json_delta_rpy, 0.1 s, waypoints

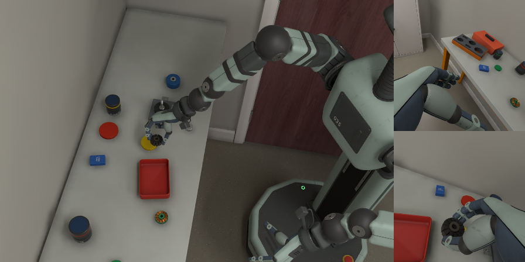R 608 -265 949, 35 31 -88, 66 -75 -1, 32, tips 13 17 104, 20 62 105, 5 62 105, -8 36 47. L 504 192 1056, 40 -74 -54, -70 -63 34, 81, tips 13 10 103, 18 -89 104, 3 -89 105, -11 -90 102. Base. Camera 897 516 2233, -27 -49 -83, -91 41 6

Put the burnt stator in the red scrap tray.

{"right": {"position": {"x": 22.4, "y": 43.7, "z": -8.7}, "rotation": {"roll": 0.0, "pitch": 0.1, "yaw": 5.0}, "grip": 0.22, "thumb": {"thumb_x": 1.8, "thumb_y": 24.4, "thumb_z": -7.2}, "index": {"index_x": -1.8, "index_y": -13.7, "index_z": -3.0}, "middle": {"middle_x": 0.3, "middle_y": -12.7, "middle_z": -3.9}, "ring": {"ring_x": 0.0, "ring_y": -0.9, "ring_z": 0.8}}, "left": {"position": {"x": 0.0, "y": -0.1, "z": 0.0}}, "base": {"forward": -0.5, "left": -0.4, "turn_left": 0.0}}
